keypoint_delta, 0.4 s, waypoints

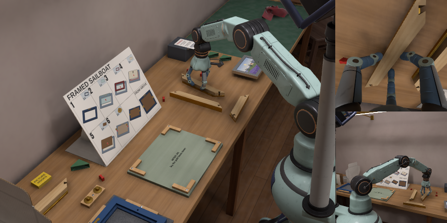R 148 994 1588, -1 100 0, -67 0 -74, 45, tips 0 -30 147, 27 16 147, -27 16 146. Base. Camera 1021, 0 59 81, 100 0 0

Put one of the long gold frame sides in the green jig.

R500503500486500484514501515t500506498i493495498m507495498 B500500500
